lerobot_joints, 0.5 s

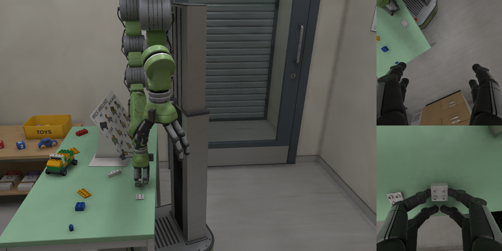R joints -77 5 23 41 157 81 -14, 166 190 739, 0 0 -100, -37 -93 0, 27, tips 18 -21 146, 18 22 146, -18 9 143, -18 -9 143. L joints 75 -28 84 61 73 -162 -51, 178 555 1081, 0 0 -100, -65 76 0, 126, tips 18 74 147, 18 -74 147, -18 -74 147, -18 74 147. Torso joints 848. Base. Camera 405 1348 1507, -34 -85 -40, -93 37 0
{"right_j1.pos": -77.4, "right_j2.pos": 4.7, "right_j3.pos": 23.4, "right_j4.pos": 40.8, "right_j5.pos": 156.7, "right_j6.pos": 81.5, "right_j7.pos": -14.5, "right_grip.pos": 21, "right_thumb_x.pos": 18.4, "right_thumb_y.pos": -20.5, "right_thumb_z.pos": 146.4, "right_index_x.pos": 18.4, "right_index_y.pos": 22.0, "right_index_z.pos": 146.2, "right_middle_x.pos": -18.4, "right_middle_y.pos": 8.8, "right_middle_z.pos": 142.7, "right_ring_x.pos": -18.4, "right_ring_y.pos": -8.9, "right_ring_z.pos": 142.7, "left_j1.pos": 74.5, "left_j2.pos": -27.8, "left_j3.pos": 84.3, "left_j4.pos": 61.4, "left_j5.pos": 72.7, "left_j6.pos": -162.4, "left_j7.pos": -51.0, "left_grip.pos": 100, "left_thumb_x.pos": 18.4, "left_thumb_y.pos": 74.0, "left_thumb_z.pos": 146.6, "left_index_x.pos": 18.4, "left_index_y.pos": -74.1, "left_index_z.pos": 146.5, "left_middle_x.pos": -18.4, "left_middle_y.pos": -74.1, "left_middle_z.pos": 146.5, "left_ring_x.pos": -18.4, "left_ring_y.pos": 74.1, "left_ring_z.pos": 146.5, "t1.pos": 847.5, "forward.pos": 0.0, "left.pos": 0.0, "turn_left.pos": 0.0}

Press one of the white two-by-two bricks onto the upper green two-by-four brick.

{"right_j1.pos": -75.2, "right_j2.pos": -2.5, "right_j3.pos": 30.6, "right_j4.pos": 47.0, "right_j5.pos": 153.8, "right_j6.pos": 89.6, "right_j7.pos": -19.9, "right_grip.pos": 9, "right_thumb_x.pos": 18.4, "right_thumb_y.pos": -11.6, "right_thumb_z.pos": 143.9, "right_index_x.pos": 18.4, "right_index_y.pos": 8.2, "right_index_z.pos": 142.7, "right_middle_x.pos": -18.4, "right_middle_y.pos": 8.7, "right_middle_z.pos": 142.8, "right_ring_x.pos": -18.4, "right_ring_y.pos": -8.7, "right_ring_z.pos": 142.8, "left_j1.pos": 74.5, "left_j2.pos": -28.0, "left_j3.pos": 84.4, "left_j4.pos": 61.5, "left_j5.pos": 72.7, "left_j6.pos": -162.4, "left_j7.pos": -50.9, "left_grip.pos": 100, "left_thumb_x.pos": 18.4, "left_thumb_y.pos": 74.0, "left_thumb_z.pos": 146.6, "left_index_x.pos": 18.4, "left_index_y.pos": -74.1, "left_index_z.pos": 146.5, "left_middle_x.pos": -18.4, "left_middle_y.pos": -74.1, "left_middle_z.pos": 146.5, "left_ring_x.pos": -18.4, "left_ring_y.pos": 74.1, "left_ring_z.pos": 146.5, "t1.pos": 847.5, "forward.pos": -0.1, "left.pos": -0.1, "turn_left.pos": 0.0}
